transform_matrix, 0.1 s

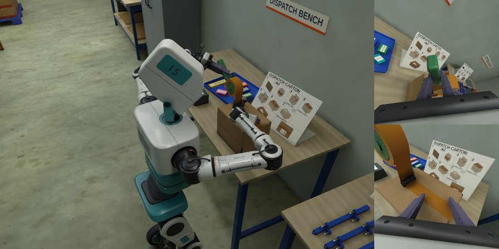R 552 46 1080, 67 41 -62, 52 -85 0, 77. L 556 318 1228, 72 -55 -44, 1 -62 79, 22. Base. Camera -279 -928 2074, 32 70 -64, 90 -44 -3
right matrix: 0.529 0.519 0.671 0.552 0.321 -0.855 0.408 0.046 0.785 -0.001 -0.619 1.080; gripper: 0.077
left matrix: 0.699 0.006 0.715 0.556 0.564 -0.619 -0.546 0.318 0.439 0.785 -0.436 1.228; gripper: 0.022
base: 0.000 0.000 0.000

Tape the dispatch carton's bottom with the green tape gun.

right matrix: 0.551 0.516 0.656 0.552 0.328 -0.857 0.398 0.045 0.767 -0.005 -0.642 1.066
left matrix: 0.699 0.013 0.715 0.558 0.570 -0.614 -0.546 0.344 0.432 0.789 -0.437 1.221; gripper: 0.000
